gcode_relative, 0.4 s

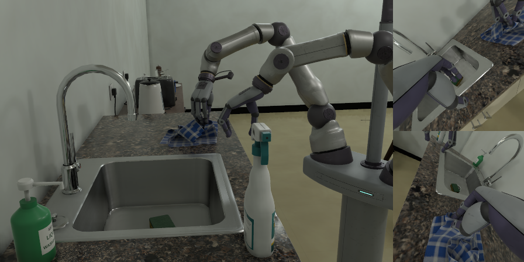R 466 -409 1000, 0 1 -100, 86 51 1, 0, tips 17 35 136, 22 50 136, 6 51 137, -12 52 134. L 546 -119 1036, -1 0 -100, -72 69 0, 52, tips 17 -17 137, 26 -85 138, 5 -86 138, -15 -86 134. Camera 1336 766 1387, -55 -78 -28, -81 58 -3

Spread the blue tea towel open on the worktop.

T1 G91 G1 X-3.9 Y-6.3 Z8.6 A0.0 B0.3 C-1.0 S0.0
T2 G91 G1 X0.0 Y0.1 Z0.0 A0.0 B0.0 C0.0 S52.2
